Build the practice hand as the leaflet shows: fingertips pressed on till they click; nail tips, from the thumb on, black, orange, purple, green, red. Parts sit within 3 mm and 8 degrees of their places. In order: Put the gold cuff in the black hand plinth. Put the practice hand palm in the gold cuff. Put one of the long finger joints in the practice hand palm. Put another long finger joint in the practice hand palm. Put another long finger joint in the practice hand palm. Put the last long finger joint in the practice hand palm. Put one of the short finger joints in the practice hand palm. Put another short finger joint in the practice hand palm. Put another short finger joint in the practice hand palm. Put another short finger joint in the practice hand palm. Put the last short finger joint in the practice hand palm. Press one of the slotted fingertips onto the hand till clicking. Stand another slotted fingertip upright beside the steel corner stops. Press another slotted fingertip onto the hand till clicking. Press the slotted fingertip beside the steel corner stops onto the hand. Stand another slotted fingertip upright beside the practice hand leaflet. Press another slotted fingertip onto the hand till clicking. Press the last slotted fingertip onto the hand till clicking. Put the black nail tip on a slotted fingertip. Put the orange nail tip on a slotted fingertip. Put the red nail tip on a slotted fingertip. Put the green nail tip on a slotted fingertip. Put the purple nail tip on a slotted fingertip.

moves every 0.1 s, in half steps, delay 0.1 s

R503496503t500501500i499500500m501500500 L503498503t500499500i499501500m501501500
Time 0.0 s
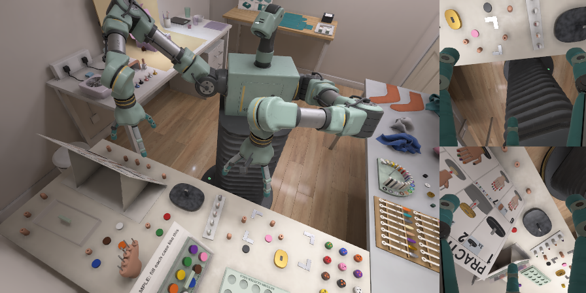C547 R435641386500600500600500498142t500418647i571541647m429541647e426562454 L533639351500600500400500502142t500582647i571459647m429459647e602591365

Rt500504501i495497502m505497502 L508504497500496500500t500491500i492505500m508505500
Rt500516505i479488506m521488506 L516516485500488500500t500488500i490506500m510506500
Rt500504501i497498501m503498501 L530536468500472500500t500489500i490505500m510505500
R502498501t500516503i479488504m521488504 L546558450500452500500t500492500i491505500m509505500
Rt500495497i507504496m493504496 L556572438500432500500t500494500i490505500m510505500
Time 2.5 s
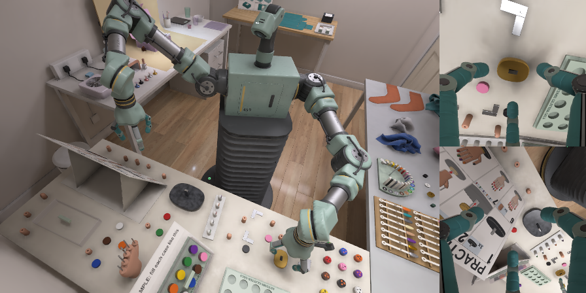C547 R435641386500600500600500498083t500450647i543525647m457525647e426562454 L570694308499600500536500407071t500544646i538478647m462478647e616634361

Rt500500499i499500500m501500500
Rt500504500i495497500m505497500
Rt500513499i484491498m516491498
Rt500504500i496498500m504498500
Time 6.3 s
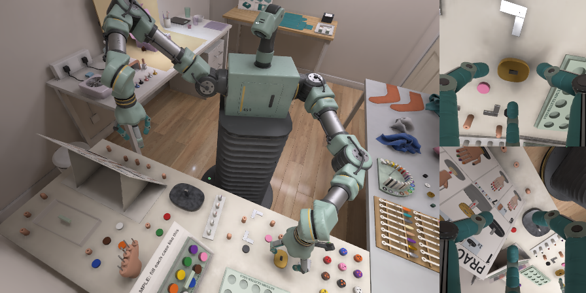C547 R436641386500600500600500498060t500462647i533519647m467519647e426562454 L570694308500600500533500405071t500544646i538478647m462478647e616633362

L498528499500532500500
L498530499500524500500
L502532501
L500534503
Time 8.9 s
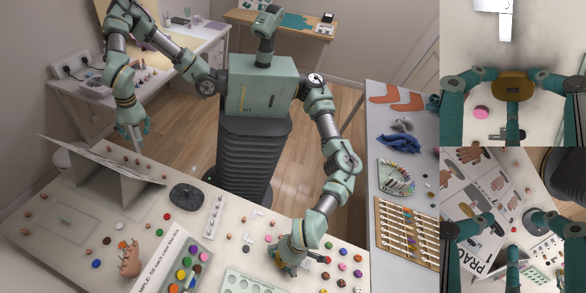C547 R436641386500600500600500499052t500466647i529517647m471517647e427561454 L569707307500600500515500401048t500531646i527485646m471483646e613641362

R594464492500468500500t500504499i495497498m505497498 L463438537500554500500
R611460490500460500500t500503500i497498500m503498500e515484458 L447442552500576500500
R613460489500460500500t500503499i495497498m504497498e515488452 L442450558500590500500
R596466490500466500500t500507498i491495497m509495497e508498454 L438460560500596500500t500490497i487504496m513510495
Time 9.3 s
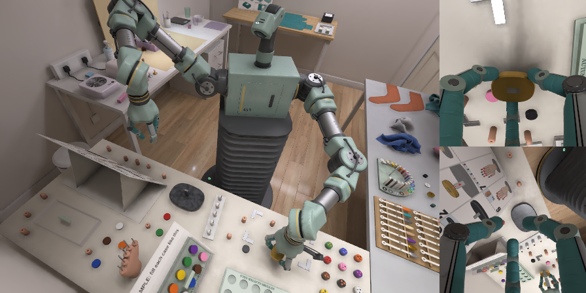C547 R449636385500600500599500514031t500476646i520512646m480512646e430558450 L564699312500600500491500400047t500531646i527486646m471482646e614636362

R572472493500476500500t500501499i498499499m502499499e503502460 L441466560500600500500
R545482497t500504498i495497498m505497498 L440468557500600500500
Rt500497501i505503502m496503502 L443468557501602498500
Rt500498502 L442468558501602498500
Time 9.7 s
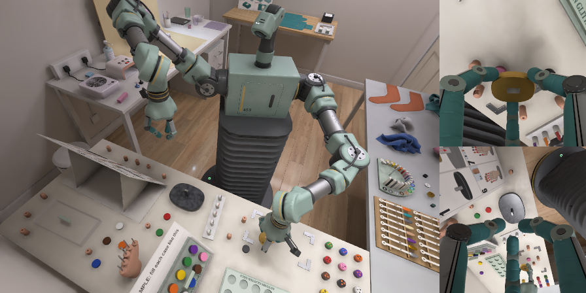C547 R462631383499600501596501529020t500480645i515509644m485509644e431557444 L554693321500600499440500420047t500531646i527486646m470483646e612630361

Rt500497502 L441470560501600498500
Ri502501501 L435468563502598501500
L433468566502592501500e454474498
L442470558502574501500e460478500
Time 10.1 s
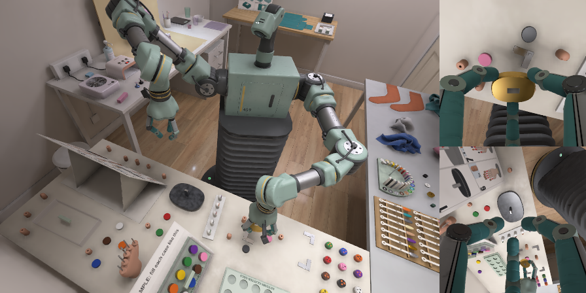C547 R463631383500600500595500530027t500478647i519511646m482511646e431557444 L544689330501600499406501466047t500531646i526486646m470483646e607624360

L455476546502554501500i487503496m514510495e463484500
L474482527500530500500e476490500
hold
hold
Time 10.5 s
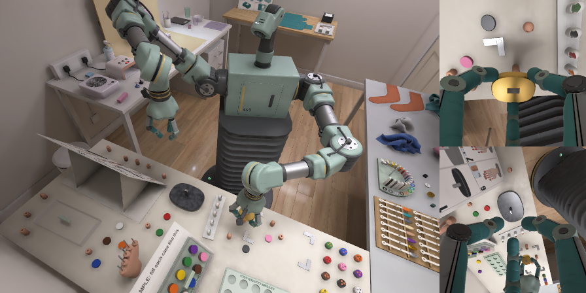C547 R463631383500600500595500530028t500478647i519511646m482511646e431557444 L535685338501600500400501500047t500531646i526485646m470483646e602621360

hold
hold
L502498504 B500497502
B499487506
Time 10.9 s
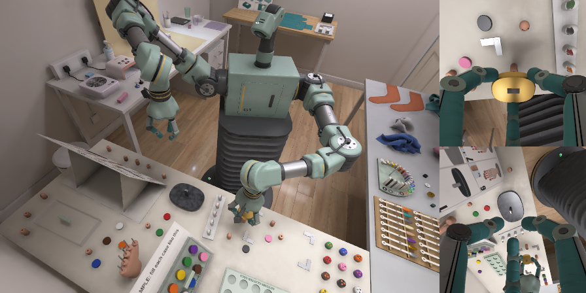C547 R463631383500600500595500530028t500478647i519511646m482511646e431557444 L535685338501600500400501502047t500531646i526485646m470483646e601621360

B498473513
B497460519
R486502504500500497500 B497452522
B497450523
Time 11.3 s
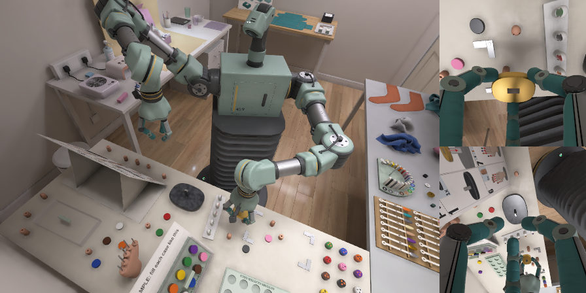C547 R455631380499600500594501534028t500478647i519511646m482511646e421558441 L528685339500600500400500498047t500531646i526485646m470483646e595621363

B497452523
B497459520
B498471514
B499486507
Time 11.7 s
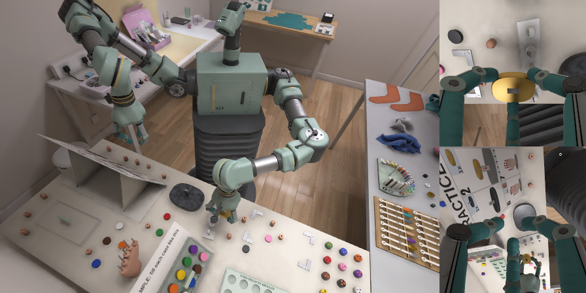C547 R439631376501600500592499540028t500478647i519511646m482511646e403557433 L514685339501600500400501491047t500531646i526485646m470483646e581621367

hold
Li489504497
L503496503
hold
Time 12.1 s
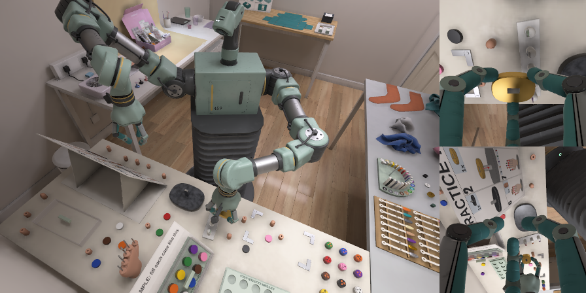C547 R440631375499600500591500541028t500478647i519511646m482511646e400557432 L516685339500600500400500491047t500531646i526485646m470483646e579621368

hold
hold
hold
hold
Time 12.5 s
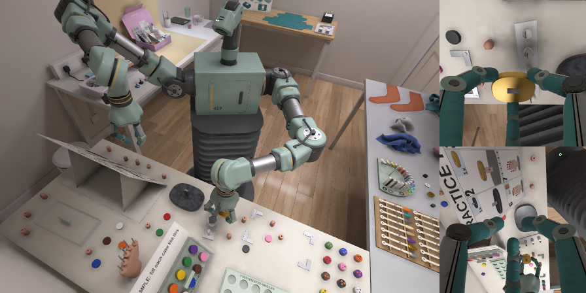C547 R438631375500600500592500540028t500478647i519511646m482511646e399558432 L514685339501600500400501491047t500531646i526485646m470483646e578621368

hold
hold
hold
L499496504
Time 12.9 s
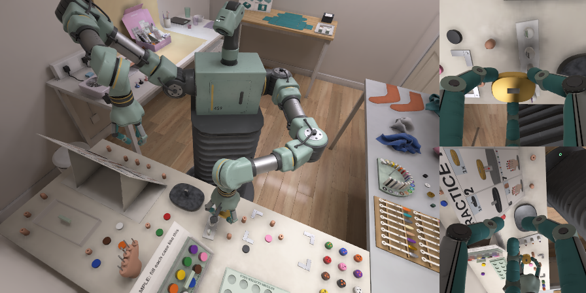C547 R439631375500600500591500540028t500478647i519511646m482511646e399558432 L515685339501600500400501491047t500531646i526485646m470483646e578621368

L490496512
L475494523
L452492540t499490497i489503497m515509495
L429492555
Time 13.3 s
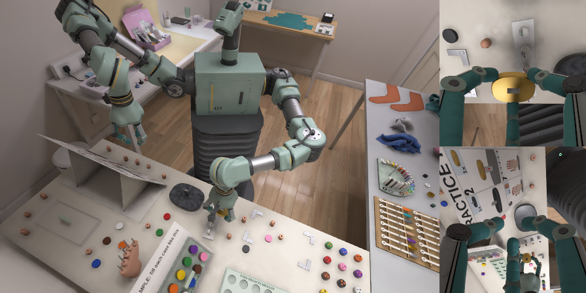C547 R439631375500600500591500540028t500478647i519511646m482511646e399558432 L512684341501600500400501491047t500531646i526485646m470483646e577621368

L413490567
L402490574
L399488577
L398490578
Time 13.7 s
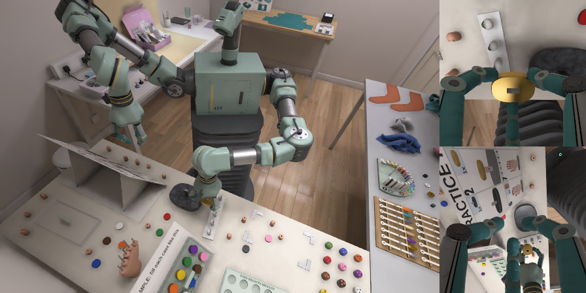C547 R438631375500600500591500540028t500478647i519511646m482511646e399558432 L498683351501600500400501491047t500530646i526485646m470482646e567621368

L403498575
L413506570500500503500
L435516554
L459522536e460530510
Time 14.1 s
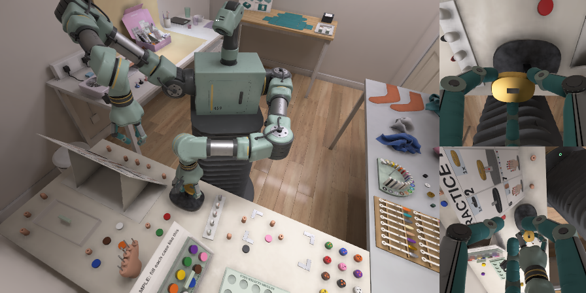C547 R438631375500600500591500540028t500478647i519511646m482511646e399557432 L482684363500600500400500491047t500530646i526485646m470482646e553621369

L479518519
hold
L499502504
hold
